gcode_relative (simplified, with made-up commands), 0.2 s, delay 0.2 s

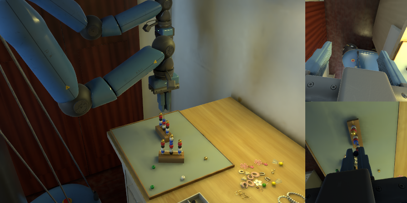R 495 -139 140, 0 0 -100, 100 4 0, 10. L 645 204 197, 0 0 -100, 0 -100 0, 94. Base. Camera 141 -957 695, 30 80 -51, 93 -37 -3

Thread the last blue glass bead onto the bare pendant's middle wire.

T1 G91 G1 X-0.7 Y0.3 Z-8.8 A0.0 B0.0 C0.0 S7.7
